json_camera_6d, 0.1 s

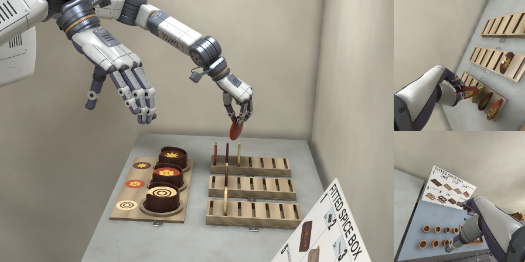R -130 -38 981, -2 94 33, 90 17 -40, 96, tips 15 -12 123, 21 106 124, 4 106 125, -13 107 122, -28 104 102. L 120 -35 1720, 5 82 57, -89 -23 40, 2, tips 15 -38 124, 25 -54 126, 6 -56 125, -10 -41 57, -21 -41 52. Base. Camera 1511, 2 -94 -33
{"right": {"position": [-0.130, -0.038, 0.981], "rotation": [0.435, -0.291, 0.852, 0.900, 0.165, -0.403], "gripper": 0.096, "thumb": [0.015, -0.012, 0.123], "index": [0.021, 0.106, 0.124], "middle": [0.004, 0.106, 0.125], "ring": [-0.013, 0.107, 0.122], "little": [-0.028, 0.104, 0.102]}, "left": {"position": [0.120, -0.035, 1.720], "rotation": [-0.457, 0.527, -0.716, -0.888, -0.227, 0.400], "gripper": 0.002, "thumb": [0.015, -0.038, 0.124], "index": [0.025, -0.054, 0.126], "middle": [0.006, -0.056, 0.125], "ring": [-0.010, -0.041, 0.057], "little": [-0.021, -0.041, 0.052]}, "base": [0.000, 0.000, 0.000]}

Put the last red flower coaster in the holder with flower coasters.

{"right": {"position": [-0.130, -0.038, 0.981], "rotation": [0.435, -0.291, 0.852, 0.900, 0.165, -0.403], "gripper": 0.096, "thumb": [0.015, -0.012, 0.123], "index": [0.021, 0.106, 0.124], "middle": [0.004, 0.106, 0.125], "ring": [-0.013, 0.107, 0.122], "little": [-0.028, 0.104, 0.102]}, "left": {"position": [0.078, -0.027, 1.700], "rotation": [-0.720, 0.585, -0.374, -0.669, -0.439, 0.600], "gripper": 0.000, "thumb": [0.018, -0.052, 0.119], "index": [0.022, -0.046, 0.123], "middle": [0.006, -0.050, 0.122], "ring": [-0.010, -0.041, 0.057], "little": [-0.021, -0.041, 0.052]}, "base": [0.000, 0.000, 0.000]}
